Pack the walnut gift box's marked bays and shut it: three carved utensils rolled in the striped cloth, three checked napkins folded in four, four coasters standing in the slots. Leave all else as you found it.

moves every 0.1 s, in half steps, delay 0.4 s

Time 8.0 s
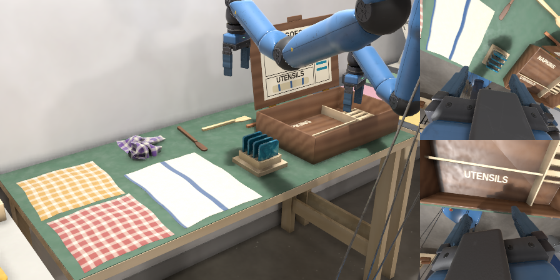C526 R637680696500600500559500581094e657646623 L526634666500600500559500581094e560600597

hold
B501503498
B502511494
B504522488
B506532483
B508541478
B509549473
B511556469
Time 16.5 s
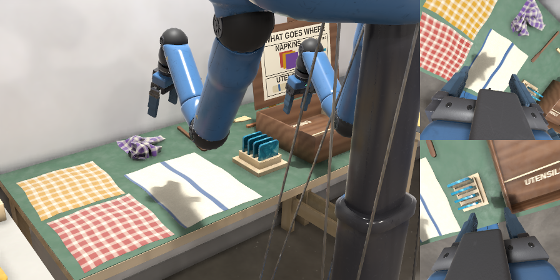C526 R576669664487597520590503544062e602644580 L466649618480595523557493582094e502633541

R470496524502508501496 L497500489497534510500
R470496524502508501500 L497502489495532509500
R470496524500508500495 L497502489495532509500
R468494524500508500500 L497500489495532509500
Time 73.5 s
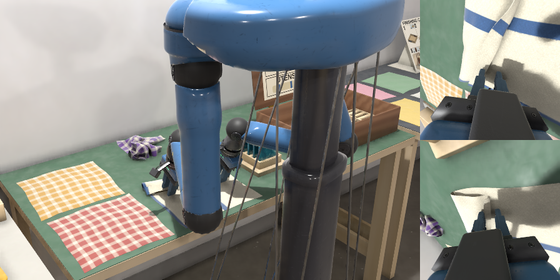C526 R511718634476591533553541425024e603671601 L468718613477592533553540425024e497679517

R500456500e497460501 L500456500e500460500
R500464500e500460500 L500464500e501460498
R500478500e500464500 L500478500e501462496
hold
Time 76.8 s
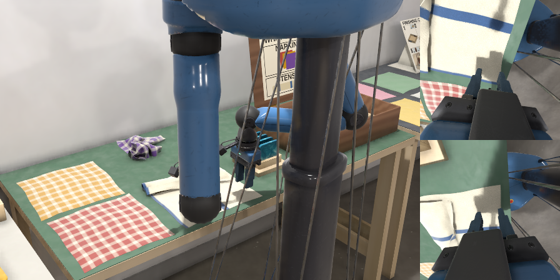C526 R530710608497600504558505419036e611652610 L491710580497600504558506419037e496659498

R503526497497500497500 L504526495497500497500
R504528495 L504528495
R503526497496500499500 L501526496496500499500
R503524499 L501524496
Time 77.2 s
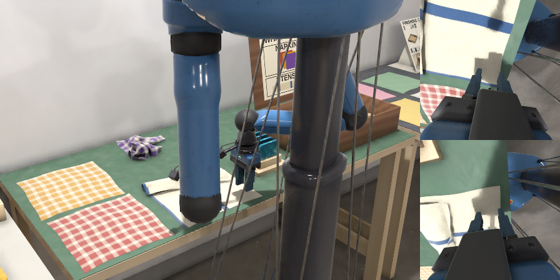C526 R530713607498600503558503418036e611652610 L492713580498600503558504418037e496659499

R501520498 L503520499
R501514498 L501514498
R500508500 L501510498
R500504500 L500504500
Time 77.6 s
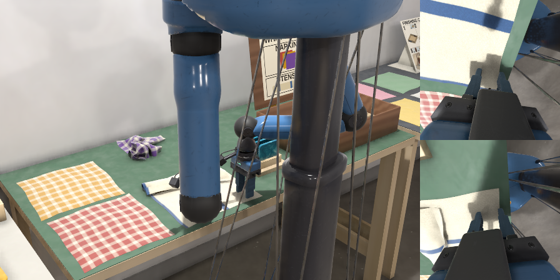C526 R531719606500600500558500418036e610652609 L492719579499600500558501418037e496659499

L500502500500500500497
hold
hold
L500502500500500500496
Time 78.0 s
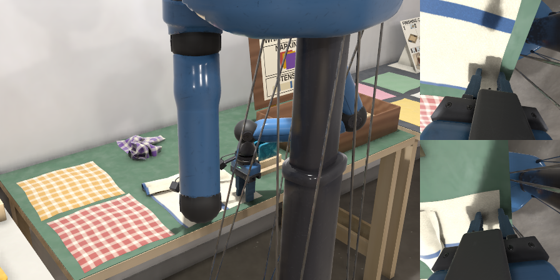C526 R531722606500600500558500418036e610652609 L493722579499600500558501418037e496659499

hold
L500502500500500500503
hold
hold
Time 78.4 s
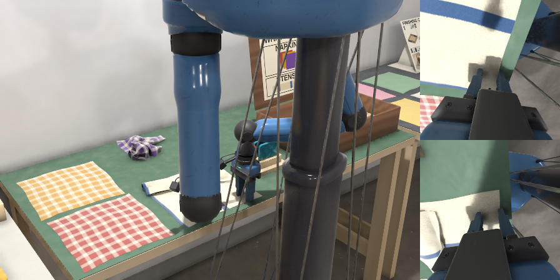C526 R531722606500600500558500418036e610652609 L493722579499600500558500418033e496659499

R499502502500500500495 L497502501500500500495
R497502503 L497502503
R497500503500500500494 L497502503500500500494
R496502505500500500494 L496502505
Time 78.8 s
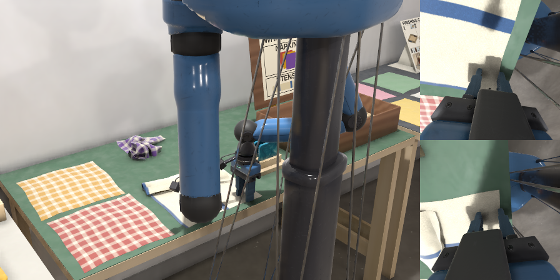C526 R531722606500600500558500418036e610652609 L493722579500600500558500418036e496659499

R496502505 L496502505500500500494
R496500505500500500494 L497502503
L497502503502498501494
R497502503500500500494 L496502505
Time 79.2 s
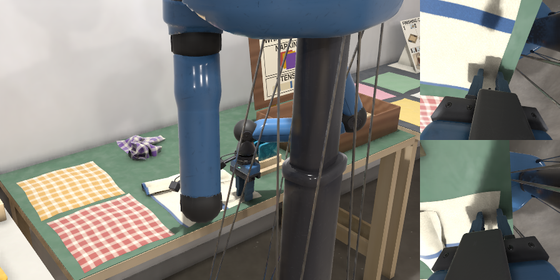C526 R530722607500600500558500418025e610653608 L492722579500600500558500418030e497659500

R496502505 L496502505500500500494
R496500507500500500496 L496502505
R496500507 L496502505500500500496
R496502505502500501497 L496502505
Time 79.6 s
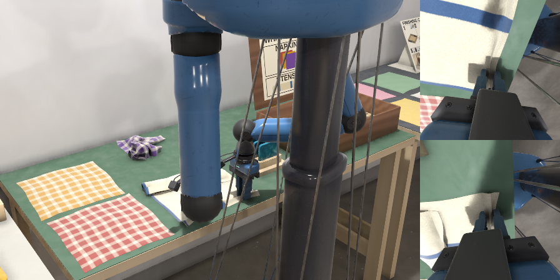C526 R530722607500600500558500418013e609653607 L492722580500600500558501419018e497659500

L497502503500500500497
R500502500501500498497
hold
hold
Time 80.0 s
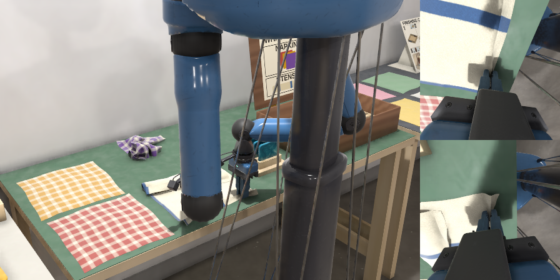C526 R529722609500600500558500418003e608653606 L491722581500600500558500419007e497660501

R500502500500500500504 L500502500500500500497
hold
hold
L498502499500500500504
